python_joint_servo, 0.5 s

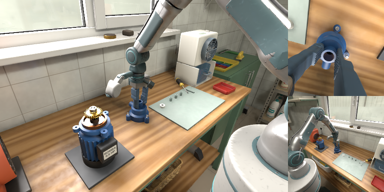R joints -27 45 99 0 36 4, 541 263 78, 1 0 -100, -39 92 0, 33. Torso joints 271. Base. Camera -127 487 539, 81 -31 -50, -35 -94 3
arm.servo_j([-0.476, 0.784, 1.721, -0.001, 0.625, 0.076])
arm.gripper.move(0.033)
torso.move(0.271)
base.move(0.000, 0.000, 0.000)

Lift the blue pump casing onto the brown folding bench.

arm.servo_j([-0.475, 0.789, 1.715, -0.001, 0.629, 0.076])
arm.gripper.move(0.050)
